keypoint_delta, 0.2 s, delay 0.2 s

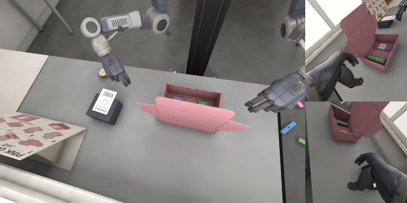R -208 594 378, 1 100 -1, 50 -1 -86, 68, tips 15 5 125, 24 88 125, 7 89 125, -10 40 66, -21 39 60. L 294 505 197, -18 98 8, 75 9 65, 48, tips 15 -15 125, 24 -78 125, 6 -78 125, -10 -40 66, -22 -39 59. Base. Camera 682, -11 92 38, 99 11 0

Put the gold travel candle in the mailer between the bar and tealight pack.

R414512549518500515476502488t500500500i500500500m500500500r500500500l500500500 L500500500496500497503500503t500500500i500499500m500500500r499499500l501500500 B500500500
